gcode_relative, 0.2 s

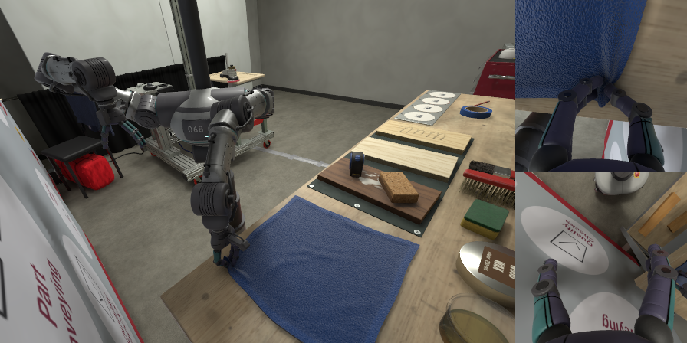R 234 -175 210, 0 0 -100, 0 100 0, 83, tips 0 -50 96, 8 49 97, -8 49 97. L 455 94 11, 2 5 -100, 75 -67 -1, 3, tips 0 8 97, 8 -4 98, -8 -8 97. Camera 796 189 456, -84 -4 -54, 0 100 -8

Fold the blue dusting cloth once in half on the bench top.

T2 G91 G1 X-0.2 Y-0.8 Z0.7 A0.0 B0.0 C0.0 S0.0
T2 M100 (thumb) 0.0 -7.3 -4.4
T2 M100 (index) 0.0 5.3 -2.7
T2 M100 (middle) 0.0 5.3 -2.6
